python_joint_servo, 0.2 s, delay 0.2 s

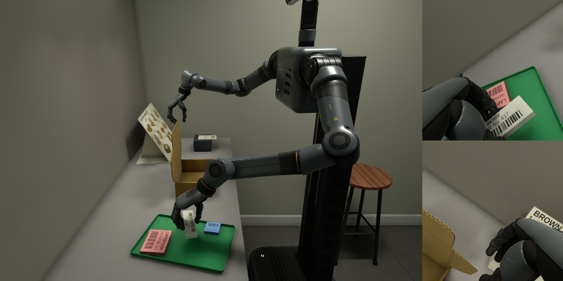R joints 33 49 -31 109 47 -83 49, 595 -199 1090, -20 13 -97, 98 -2 -20, 29, tips 17 24 123, 26 69 125, 6 70 124, -15 70 121. L joints 1 54 -27 99 25 -42 42, 543 370 901, 2 -2 -100, -100 -7 -2, 32, tips 17 -19 124, 25 -68 125, 6 -67 125, -14 -66 121. Torso joints 815. Base. Camera 490 1115 1462, -4 -94 -35, -100 5 -2
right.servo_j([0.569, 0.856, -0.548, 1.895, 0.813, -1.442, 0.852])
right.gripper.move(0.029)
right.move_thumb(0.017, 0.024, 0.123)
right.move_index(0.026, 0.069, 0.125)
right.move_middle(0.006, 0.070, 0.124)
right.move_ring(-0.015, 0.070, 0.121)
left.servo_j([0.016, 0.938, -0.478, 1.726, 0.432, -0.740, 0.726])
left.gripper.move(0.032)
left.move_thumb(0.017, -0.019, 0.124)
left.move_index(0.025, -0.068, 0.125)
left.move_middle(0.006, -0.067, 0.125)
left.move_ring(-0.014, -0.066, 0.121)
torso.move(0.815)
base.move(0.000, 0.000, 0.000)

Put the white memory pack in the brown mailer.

right.servo_j([0.568, 0.855, -0.549, 1.894, 0.811, -1.440, 0.851])
right.move_thumb(0.017, 0.023, 0.124)
left.servo_j([0.086, 1.096, -0.579, 1.854, 0.676, -0.679, 0.487])
left.gripper.move(0.017)
left.move_thumb(0.017, -0.033, 0.121)
left.move_index(0.025, -0.062, 0.123)
left.move_middle(0.006, -0.063, 0.123)
left.move_ring(-0.014, -0.064, 0.121)
torso.move(0.816)
